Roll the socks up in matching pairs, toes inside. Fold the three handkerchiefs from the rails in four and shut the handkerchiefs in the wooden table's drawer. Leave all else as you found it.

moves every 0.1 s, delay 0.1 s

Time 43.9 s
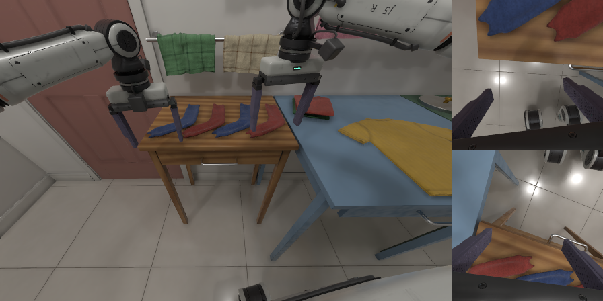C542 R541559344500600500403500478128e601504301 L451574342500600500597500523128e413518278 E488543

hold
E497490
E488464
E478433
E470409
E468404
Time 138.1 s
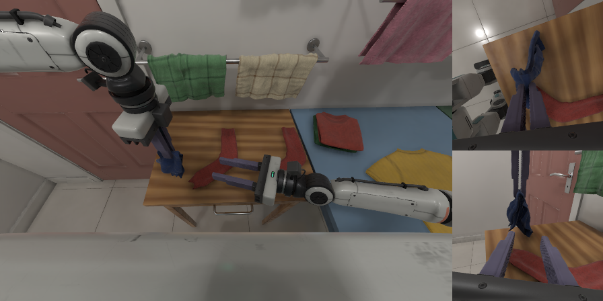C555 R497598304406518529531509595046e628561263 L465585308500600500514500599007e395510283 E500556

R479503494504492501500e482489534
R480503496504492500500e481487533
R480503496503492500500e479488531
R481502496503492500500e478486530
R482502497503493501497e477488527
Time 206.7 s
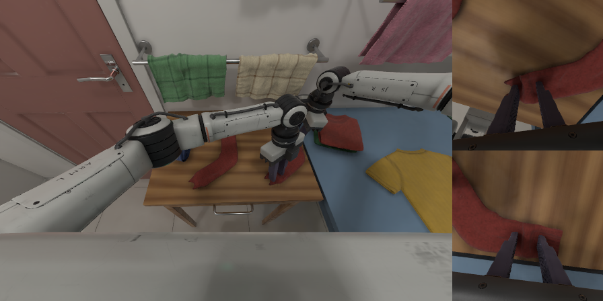C555 R574622350494600500496500600036e615529289 L550621308513598483581499558031e470555296 E500556

R500502496500500500490 L501503502499500500492
R500503496
R501503496500500500490 L501502501500500500493
R501503495499500500490 L501503502
R501503496499500500492 L501503501500500501496
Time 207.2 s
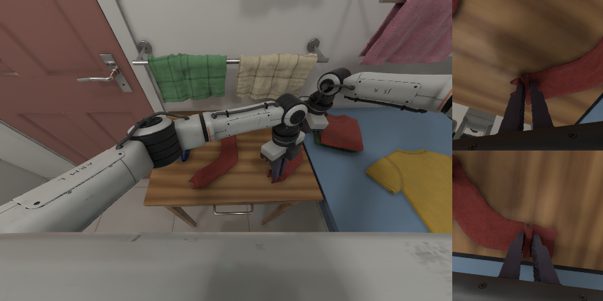C555 R574622348494600500496499600017e617529288 L551621309513598483581499558012e471555296 E500556

R501503496 L501503501
L501502501500500500495
R501504498
L500503500
R501503498
hold
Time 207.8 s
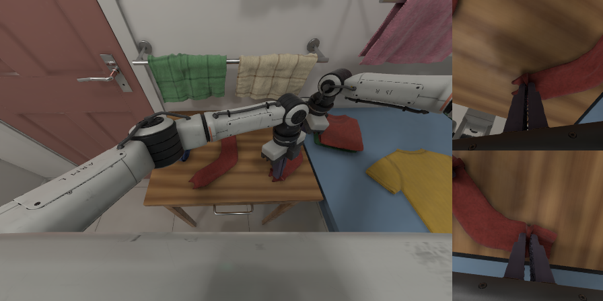C555 R574622347494600500496500600008e617529288 L552621309513598483581499558003e472555296 E500556

hold
R501504499
hold
hold
R501503499
hold
hold
hold
hold
hold
R501504499
hold
hold
R501503499
hold
hold
hold
hold
hold
hold
R501504499
hold
hold
R501503499
hold
hold
hold
hold
hold
R501504499
hold
R501503499
hold
hold
hold
hold
hold
hold
R501504499
hold
R501503499
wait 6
R501504499
hold
hold
hold
R501503499
L500502501
R501502499
R501501499 L500500500
R501499499 L500498500
R501496499 L500495500
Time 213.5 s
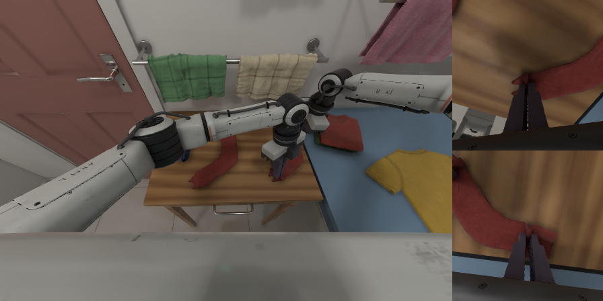C555 R574622346494600500496500600008e617529288 L552621309513598483581499558003e472555296 E500556

R500493500501500500495 L500492500
R498490500502500500500 L498490500
R495484501504500501500 L494485501
R491478502507500501500 L491480502
R486476502508500500500 L486477502
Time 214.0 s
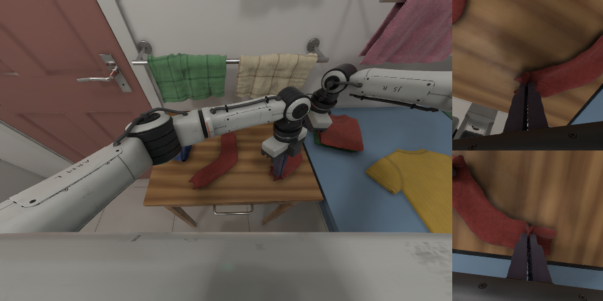C555 R573617346493600503496497600003e619526286 L550616309513598483581499558003e470553297 E500556

R482476502507500500500 L482477501
R479482502505500500500 L479482502
R477488501504500500500 L478488502
R473492501 L474493502
R468494502 L468495502e470500505
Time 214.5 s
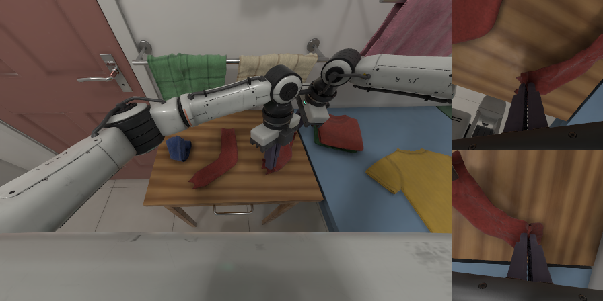C555 R563606347493599515496485599003e619522285 L541606310513598483581499558003e460551301 E500556

R462496502 L463496502e465500504
R459496503e473494520 L461496502e463501502
R458496503 L459497501
R458497503 L458497501
R459498502 L460498501
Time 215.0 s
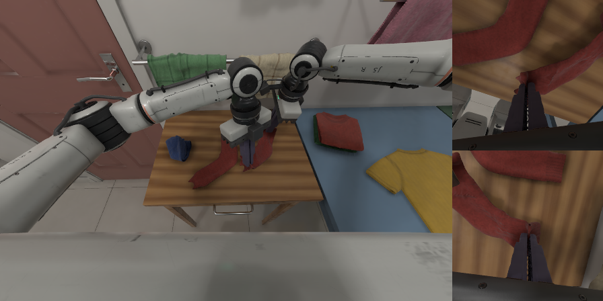C555 R543603348493599515496485599003e606519295 L521603311513598483581499558003e441551302 E500556

R461499501 L463499500
R466500501 L467500500
R470502501 L471502500
R472507500 L473507500
R474511500 L474511500
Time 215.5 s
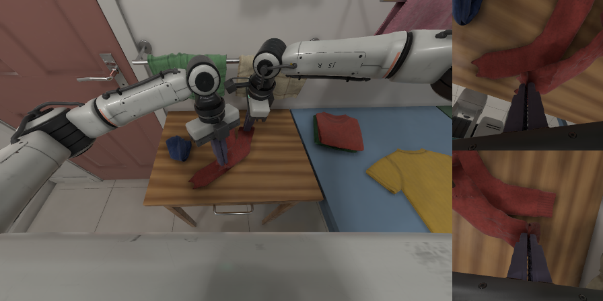C555 R523603349493599515497485599003e591520302 L501602311513598483581499558003e423552298 E500556

R477515499 L476515500
R480517499 L479517499
R484517498498500501500 L484517498500500501500
R489516496495500500500 L489516496
R493517494493500500500 L492516494e491504493
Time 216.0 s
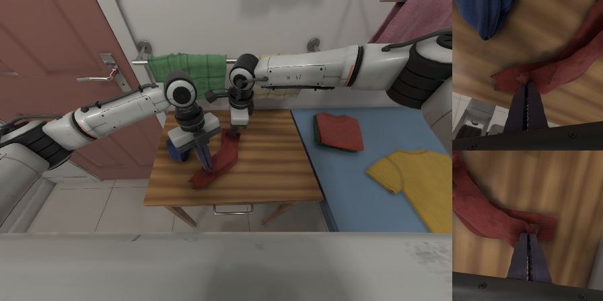C555 R511611348493599513496486599003e580525305 L489610311513598483581500558003e413556292 E500556

R495517493491500500500 L495517493e493504494
R496514494492500500500 L497514493
R497511495495500500500 L497511495
R497508496 L498507496
R498506498 L498505497
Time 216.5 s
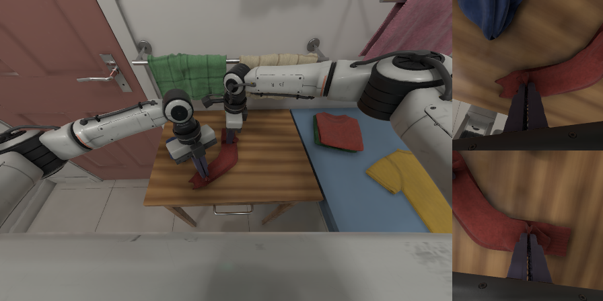C555 R508619344493600500496500600003e574532306 L486618307512598483581500558003e409559289 E500556

R499504499 L499503499
R500502499
L500501500
hold
hold
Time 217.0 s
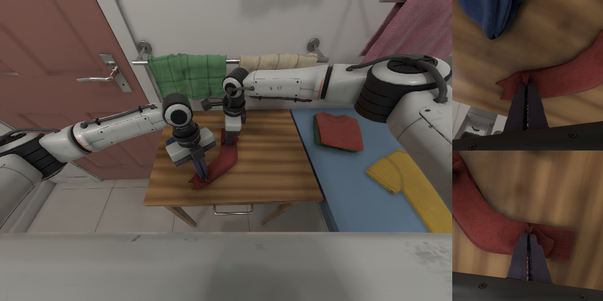C555 R507621344493600500496500600003e573532306 L486620307512598483581500558003e409559288 E500556

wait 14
R500501503499500500510 L498500498500500500510
R499501506499500500515 L496500497500500500515
R498500506 L496500497
R499500506501500500524 L496500498500500500524
R500500506 L497500498
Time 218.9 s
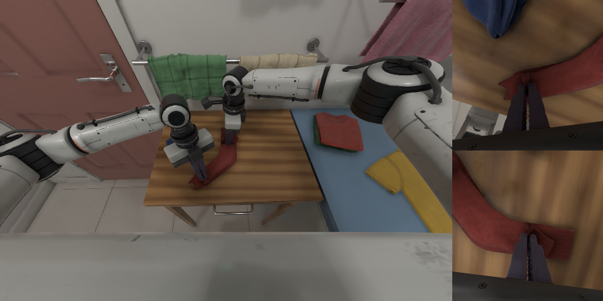C555 R507621345493600499496501600003e572533306 L485620306512598483581500558016e407559288 E500556

R500500505500500500515 L497500498500500500509
R500500504 L498500498
R500500503500500500509 L498500499500500500510
R500499502 L499500499
R501498501 L499499499
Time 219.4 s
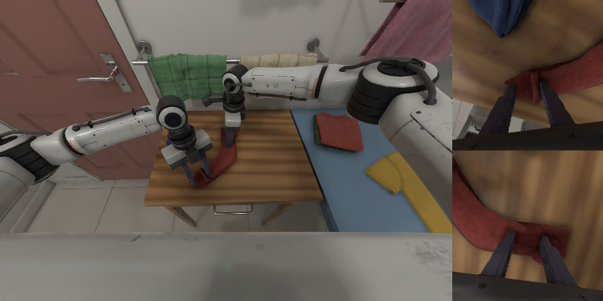C555 R507621348493600499497500600046e571533306 L483620305512598483581500558046e406559287 E500556

R501493501 L500494500
R502487501 L500488500
R502482500 L500483500
R503481500 L500482500500499500500
R505484500501501504500 L500486502500496500500
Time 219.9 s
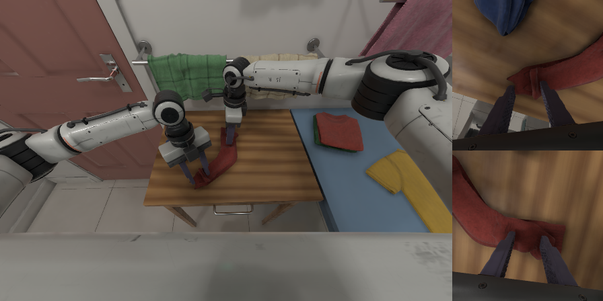C555 R507615348493600499497500600046e572531306 L483615304512598483581500558046e405557287 E500556

R508488498501502509500 L500491503500493501500
R514491496501502512500e541497493 L502494507501490502500
R520492494501502513500 L503495511501489503503
R524492491501503513500 L503496514501489503500
R527493488501503514500 L504497516502488502500
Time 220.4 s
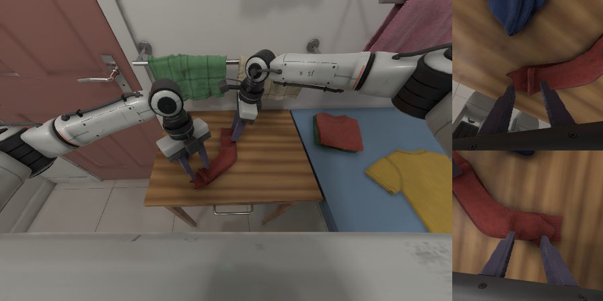C555 R514609347477597502500498600046e589529303 L483610307512598486572501569046e406556289 E500556

R528494486501503514500 L505498518502488502500
R527495484501503513500 L505498520502489502500
R522495483501502513500 L505498520502489502500
R516497482501502514500 L506499520501488502500
R510497482501503514500 L507500520501488502500
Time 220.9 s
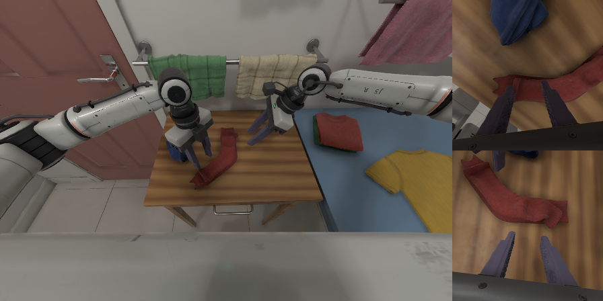C555 R527606340456589506506496600046e617533288 L485609316511599491557501582049e411554292 E500556

R505498480501503514500 L509500520502488502500
R501498478502503514500 L512500521502487503500
R500498476501503513500 L515501524502487503500
R500498475501502513500 L518501525502487502500
R499498474501502514500 L519501525503487502500
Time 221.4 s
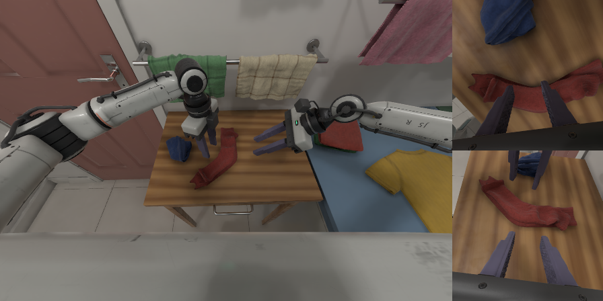C555 R531604328433573512513495599046e631538271 L491609329507600496534502594049e421553297 E500556

R498498474501503514500 L519501525503487502500e527492510
R498497476502503514500 L519502524502487502500
R497498478502502514500 L517502522502488502500
R497498480501502513497 L515502519502488503500
R496498484501502513497 L511502515502489502500
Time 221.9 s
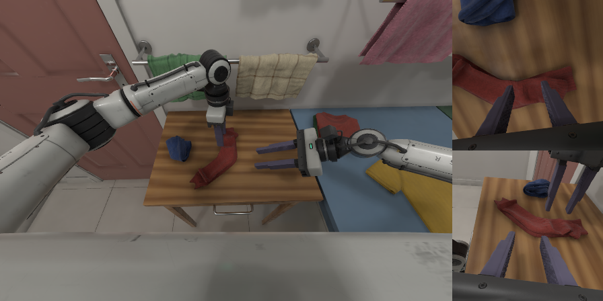C555 R530603314417553518519497598046e638542254 L501610342503600500510500599049e437550302 E500556

R494498487502502513500 L508503511502490501500
R492499489502502511500 L506507509502494501500
R491499491501502509500 L505511506
R490499492501502509500 L504515504
R490500494501502508500 L502516503
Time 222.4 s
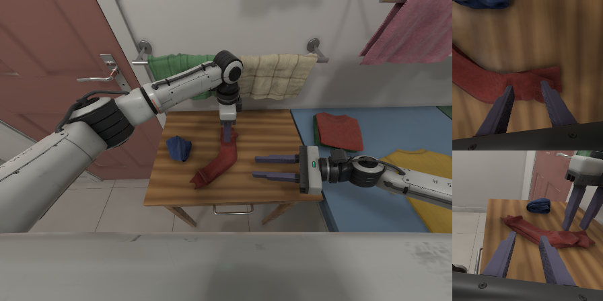C555 R527602307409534523524500597043e640547247 L506613348500600502496498600049e445550302 E500556

R493500497501501505500 L501511501
R497500499
hold
hold
L500500500
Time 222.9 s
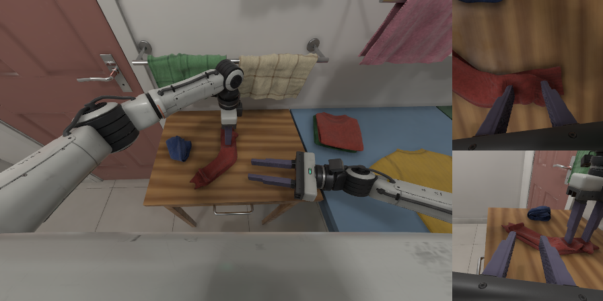C555 R524602305407526525526500597043e639552245 L507617349500600503496497600049e447551302 E500556

L500505500
L500510500
L500513500
L500512500
L500509500
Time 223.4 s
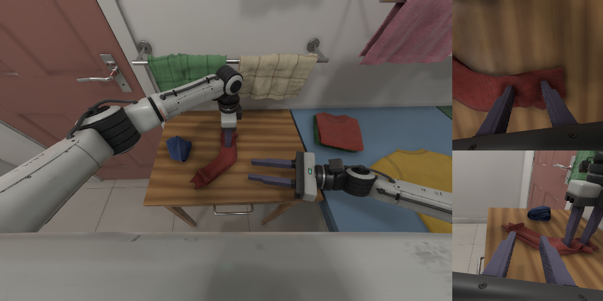C555 R524602305407526525526500597043e639552245 L507621349500600503496497600049e447553301 E500556

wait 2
L500506500
L500505500
hold
L500504500
L499504500500500500490
L500504500500500500490
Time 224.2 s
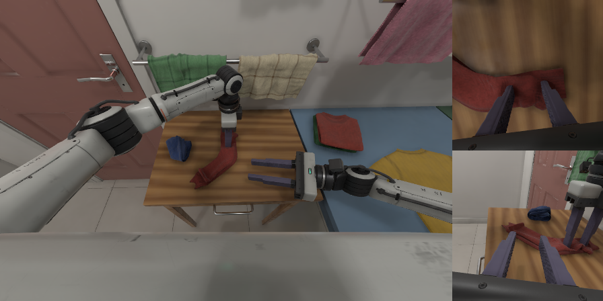C555 R524602305407526525526500597043e639552245 L507621349500600502496498600049e448553301 E500556

L500504499501500500490
L500505498
L499505498500499500490
L499505498500499500490
L499505498500500500490
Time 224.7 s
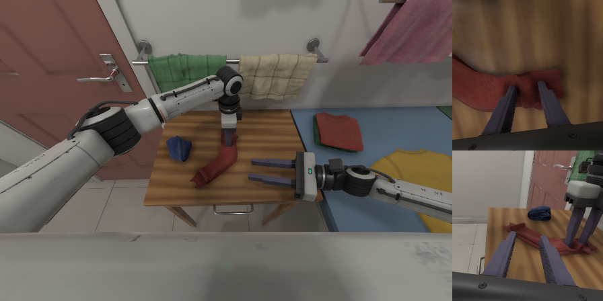C555 R524602305407526525526500597043e639552245 L507621349500600503496497600039e447554301 E500556

hold
L499505497
L499505498500500501490
L499505498500500501490
L499505499500500500490
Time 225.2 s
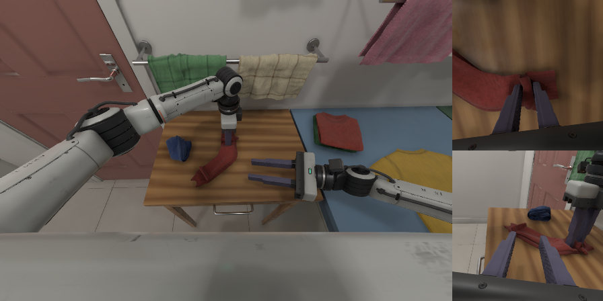C555 R524602305407526525526500597043e639552245 L507621348501600502496498600022e447554301 E500556

L499505498500500500490
L499505499500499500494
L499505499500499500494
hold
hold
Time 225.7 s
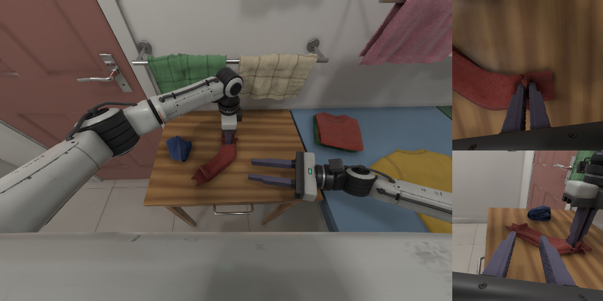C555 R524602305407526525526500597043e639552245 L507621347501600503496497600007e446554301 E500556

hold
hold
hold
L499504500
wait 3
L499502500
L499503499
L499502499
L499499500
L499495500
L499490499499501500500
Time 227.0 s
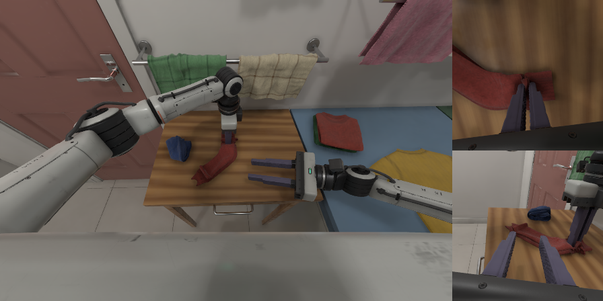C555 R524602305407526525526500597043e639551245 L507621347501600503496497600007e446554301 E500556

L498482498499501499500
L497474496500501498500
L496468493500502497500
L494464491499502497500
L494464491499502497500
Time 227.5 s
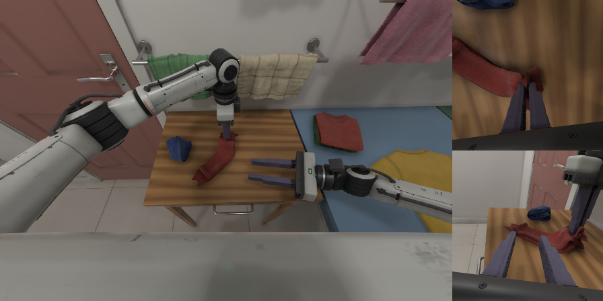C555 R524602305407526525526500597043e639551245 L505608345504600502499498600007e441551302 E500556

L493466489499502497500e484487502
L492468486499503495500
L490469483498504494500
L488471480498504493500
L488471478498504493500e472491495
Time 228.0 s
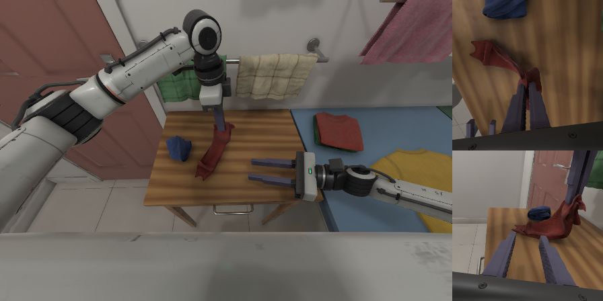C555 R524602305407526525526500597043e639551245 L501589337513599500504499600007e431546302 E500556

L487472476498505493500e469486494
L487473477498505493500e471487493
L488475479498504494500e475487493
L490476482498504494500e478486493
L491477484498504494500
